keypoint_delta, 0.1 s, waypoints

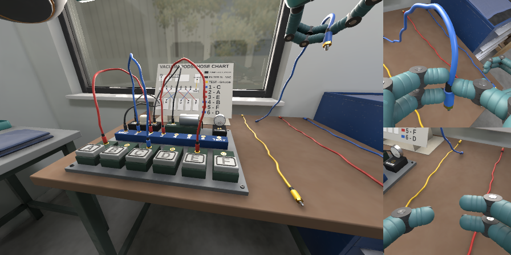R 425 66 256, -30 48 82, 94 1 34, 25, tips 0 -22 129, 12 20 130, -12 20 130. L 269 -70 305, 70 61 38, 62 -24 -75, 3, tips 0 13 130, 12 -6 131, -12 -8 130. Base. Head 0 23. Camera 252, 0 39 92, 100 0 0

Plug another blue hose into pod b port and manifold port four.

R514518471494500498502500502t500500501i500501501m500501500 L488456500492513490499509484t500489493i500510494m500508496 B501500500
